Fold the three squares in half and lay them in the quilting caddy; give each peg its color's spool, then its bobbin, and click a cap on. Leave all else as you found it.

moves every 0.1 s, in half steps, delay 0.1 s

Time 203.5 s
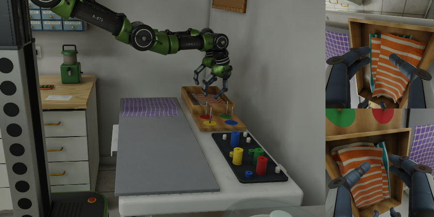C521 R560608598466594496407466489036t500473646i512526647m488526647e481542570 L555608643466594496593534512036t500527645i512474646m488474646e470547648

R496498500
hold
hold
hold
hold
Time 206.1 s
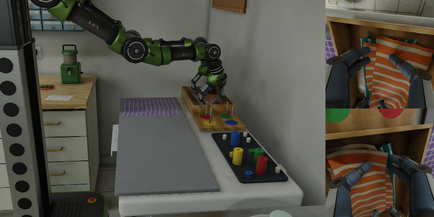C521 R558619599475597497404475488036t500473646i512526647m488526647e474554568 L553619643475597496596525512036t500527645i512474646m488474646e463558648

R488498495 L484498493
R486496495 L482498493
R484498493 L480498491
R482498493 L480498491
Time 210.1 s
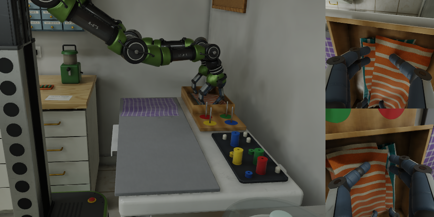C521 R558620599475597496404475488036t500473646i512526647m488526647e473555569 L554620643475597497596525512036t500527645i512474646m488474646e464557647

R494498498 L494498498
R492498496 L490498495
R488498495 L484498493
R486498493 L480498493
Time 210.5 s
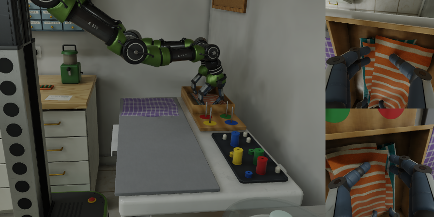C521 R558620598476597496404475488036t500473646i512526647m488526647e473556568 L553620643475597497596525512036t500527645i512474646m488474646e463558647

R484498493 L478498491
R484498493 L480498491
R484498493 L480498491
R484500493 L480498491
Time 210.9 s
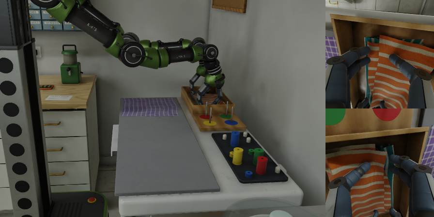C521 R556620598476597497404476488036t500473646i512526647m488526647e471559568 L551620642475597497596525512036t500527645i512474646m488474646e461561647

R486498493 L482498493
R488498495 L486498493
R490496495 L490496495
R492492498 L494492498
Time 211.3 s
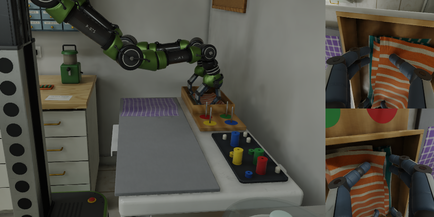C521 R554620597476597497404475488036t500473646i512526647m488526647e468562567 L548620641475597497596525512036t500527645i512474646m488474646e458564646

R496482500 L496482500
R498472500 L496472500
R498462500 L498462500
R496456500 L498456500
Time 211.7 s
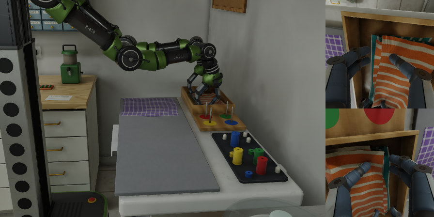C521 R554618596476597496404475488036t500473646i512526647m488526647e468562567 L548618640475597497596525512036t500527645i512474646m488474646e458564646

R498458500 L498458500
R498464500 L496464500
R498476500 L496476500
hold
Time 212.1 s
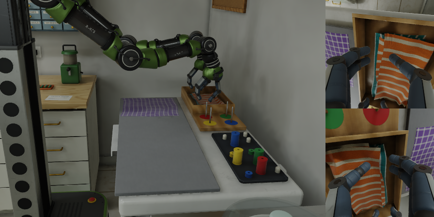C521 R554611597476597497404476488036t500473646i512526647m488526647e469561567 L548611640475597497596525512036t500527645i512474646m488474646e458564646

L498494500
hold
hold
hold
R482494495t500501500i500499500m500499500 L484496497500500498500
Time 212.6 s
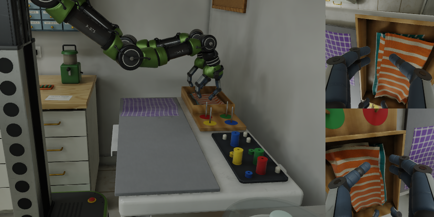C521 R554610597476597496404475488036t500473646i512526647m488526647e469561567 L548610641475597497596525512036t500527645i512474646m488474646e459563646

R466492492 L468492494
R447488489500502498500 L449488489500500498500
R435486488500502496500 L435486486500500496500t500499500
R421484486500500496500 L421486484500500496500i500501500
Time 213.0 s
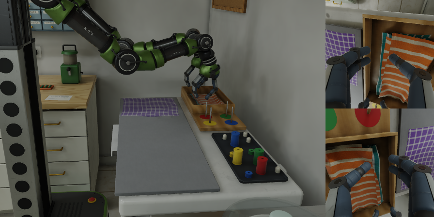C521 R548609595476597497404476488034t500474646i512525647m488525647e465565566 L543609639476597497596524512036t500527645i512474646m488474646e455567646

R411486483500500496500 L413488483500500496500
R401490483500500496500 L403490483500500496500
R395492480500500496500 L399492483500500496500i500499500
R391496480500500496500 L393496482500500496500i500500501m500501500
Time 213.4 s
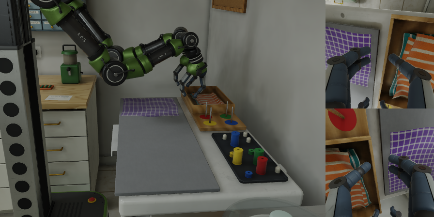C521 R534607593479598497403479488034t500474646i512525647m488525647e454576563 L528607637479598497597521512035t500526645i512475646m488474646e443577645

R389500480500500496500 L391500482500500496500
R387506480500500496500 L391506480500500496500i500501500
R391512480500500496500 L393512482500500496500
R395516480 L397516482500500496500t500499500
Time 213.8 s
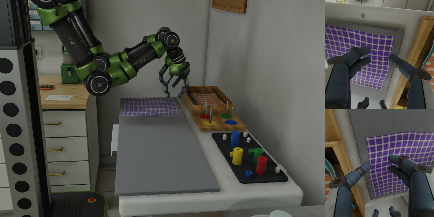C521 R515607589483598498402483488034t500474646i512525647m488525647e438586558 L511607634483598498598518512034t500526645i512475647m488475646e428586645

R401520483502500496500 L403520485500500496500
R409520485 L411522487
R419520488500500496500 L421522488500500498500
R434518490 L434518490500500498500
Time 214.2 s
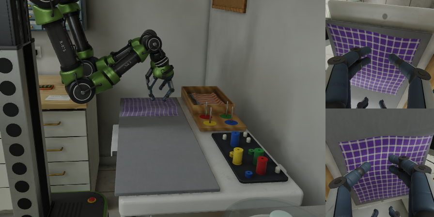C521 R499610586485599498402485488034t500474646i512525647m488525647e423592553 L495611631485599498598515512033t500525645i512475646m488475646e412592646

R448516493 L450516491
R468510494 L468510494500500498500
hold
R494502498
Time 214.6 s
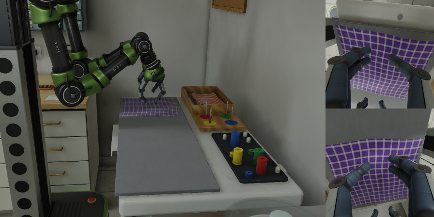C521 R491613585486599498402486488034t500474646i512525647m488525647e414594549 L487613630486599498598514512033t500525645i512475646m488475646e403594648

hold
hold
hold
R496504500 L498502500
R496508500 L500508502
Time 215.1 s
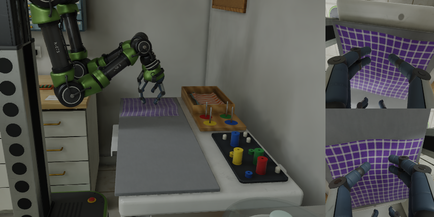C521 R491613585486599498402486488034t500474646i512525647m488525647e413594549 L487613630486599498598514512033t500525645i512475646m488475646e402594648

R498516500 L502516502
R498522500 L502522502502500500500
R498530500502500498500 L502528500
R498534500 L500532500
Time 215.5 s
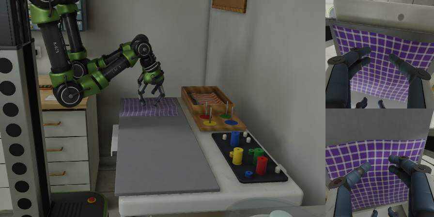C521 R491616585486599498402486488034t500474646i512525647m488525647e412595548 L487616630486599498598514512033t500525645i512475646m488475646e402594648

R496532500 L500530500
R498528500 L498526500500502500500
R498520500 L498522500
R498516500 L498518500
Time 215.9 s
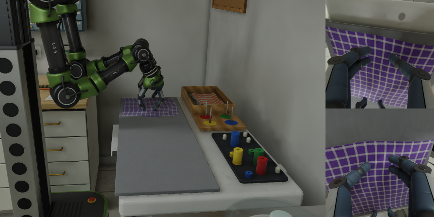C521 R491621585486599499402486488034t500474646i512525647m488525647e410595547 L487621630486599499598514512033t500525645i512475646m488475646e400595648

R498512500 L498512500
R498508500 L498508500
R494504500 L496504500
R490502499 L492502500
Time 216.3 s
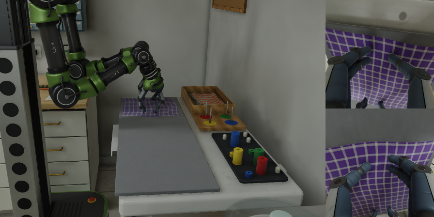C521 R491623585487599499402487488034t500474646i512525647m488525647e409595546 L487623630486599499598514511033t500525645i512475646m488475646e399595649

R486502497 L486500499
R482502497t500501500 L482500499
R480502497 L480500497
R478502499 L480500497
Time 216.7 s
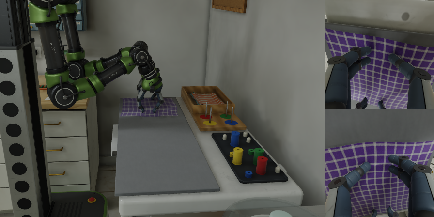C521 R489623585487599499402487488035t500473646i512525647m488525647e408595546 L486623630486599499598514511033t500526645i512475646m488475646e398595649

R478502499 L480500497
R478502497 L480500499
R478502497t500502499 L480502499
R480502497t500503499 L480502499
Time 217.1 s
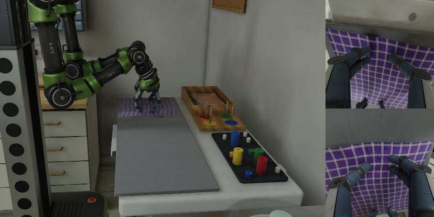C521 R487623584487599499402487488035t500473646i512525647m488525647e405595544 L483623629486599499598514511034t500526645i512475646m488475646e395595649

R482502497 L482502497
R484502497 L484502497
Lt500498500
hold
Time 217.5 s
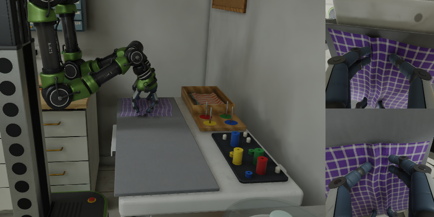C521 R484624584487599499402487488033t500475645i512525647m488525647e403595543 L480623629487599499598513512034t500527646i512475646m488475646e393595650

hold
R496500500 L496502500t500497500
hold
Rt500500501
L496500500t500497500
R498496500 L496498500t500497500
R498492500498500500500t500499501m500501500 L498492500500500500500t500500499i500498500m500498500
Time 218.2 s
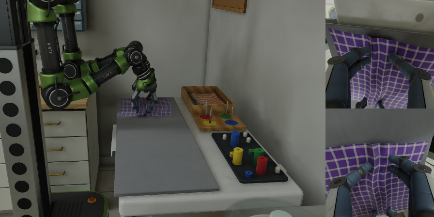C521 R484623584487599499402487488033t500475645i512525647m488525647e403595543 L480623629487599499598513512034t500526646i512475646m488475646e392595650

R500488500498500496500t500499500 L500488500500498496500
R504484500498500492500t500498500i500501500 L504484500501498490500t500505500i500496500m500496500
R506484500501500486500 L508484500501500486500
R506488500501500484500m500501500 L510488501501500484500t500505500i500496500m500496500
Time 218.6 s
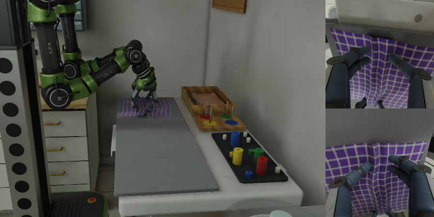C521 R484622584488599498401488488035t500474646i512525647m488526647e403596543 L480622629488599499599512512036t500526645i512473647m488473646e392595650

R504494500503500482500 L508494500501500482500t500503500
R504502500503500482500 L506504500503500484500
R502510500503500484500 L504510500503500484500
R502514500501500488500 L504514500
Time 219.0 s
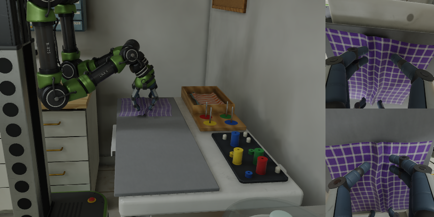C521 R485621584498600499401498488036t500473646i512526647m488526647e399596541 L482621629498600500599502512044t500531645i512470647m488470646e389596651

R500516500 L502516500500500492500
R500514500500500498500 L502514500500500498500
R502512500500500504500 L502512500500500502500
R502508500500500508500 L502508500500500508500
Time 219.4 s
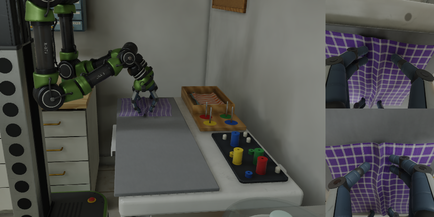C521 R486623584503600500401503488036t500473646i512526647m488526647e397595540 L483623629503600500599497512044t500531645i512470647m488470646e386596652

R502506500499500510500 L502506500497500510500
R500506500499500510500 L500504500497500510500
R500506500500500508500 L500504500498500508500
R498506500500500508500t500499500 L498506500500500506500
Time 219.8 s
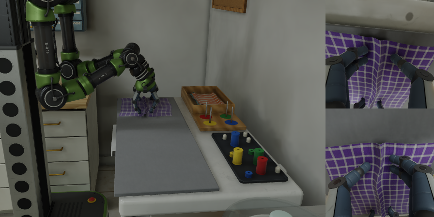C521 R486624584499600500401498488036t500473646i512526647m488527647e399595541 L484624629498600500599502512044t500530645i512469646m488470646e389595651

hold
Lt500502501
hold
Rt500498501 Lt500503501
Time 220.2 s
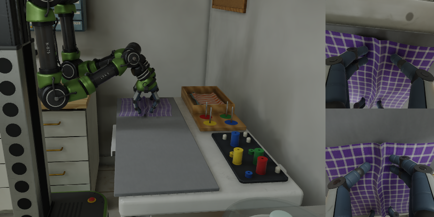C521 R486624584496600499401496488036t500473645i512526647m488527647e400595542 L484624629497600499599504512043t500530645i512469646m488470646e390595651

hold
Ri500499500m500499500 Lt500500501i500503500m500503500
Rt500503499i500496499m500496499 Lt500492499i500507499m500507499
Rt500510498i500491498m500491498 Lt500481495i500514497m500514497
Rt500520493i500484495m500484495 Lt500469488i500523493m500523493
Rt500523492i500483495m500483495 Lt500467485i500525491m500525491
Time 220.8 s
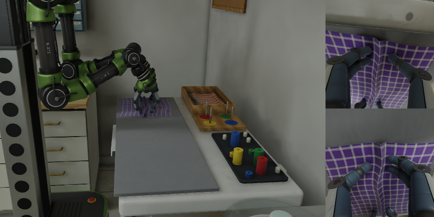C521 R487624584496600499401496488028t500476644i512521646m488521646e401596542 L484625629496600499599504512025t500520643i512478645m488478645e390596651

Rt500498501i500501501m500501501 Lt500479491i500519494m500519494
Rt500499502i500498501m500498501 Lt500495500i500509499m500508499
Rt500504500i500494499m500494499 Lt500500503i500504501m500503501
Rt500496503i500503502m500502502 Lt500502503i500501501m500501501
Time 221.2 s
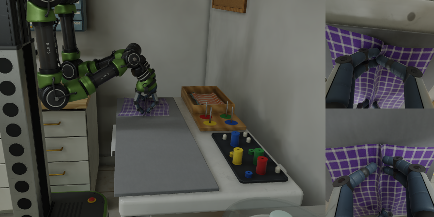C521 R486625584495600499401495488010t500486642i512513644m488513644e400596542 L483625629495600499599505512000t500503637i512492642m488492642e390596651

Rt500502500i500498500m500498500 L500498500500500502500t500505504i500499501m500498501
Rt500509497i500492498m500493498 Lt500509505i500496502m500496502
Rt500515493i500487495m500487495 L498500500t500511505i500494503m500494503
Rt500517492i500485494m500485494 Lt500507504i500496503m500497503
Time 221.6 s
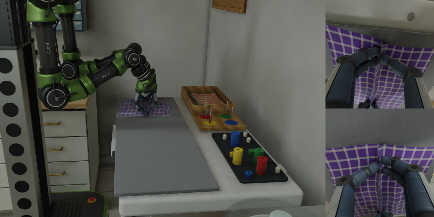C521 R486625584495600499401495488000t500492641i512508644m488508644e400596542 L484625629495600499599505512002t500509642i512490644m488490644e391596651

Rt500517491i500485493m500485494 Lt500499500i500501500m500501500
Rt500520489i500482492m500483492 L498502500t500489496i500509497m500509497
Rt500523486i500480490m500481490 Lt500478488i500518492m500518492
Rm500480490 Lt500475484i500522489m500521489
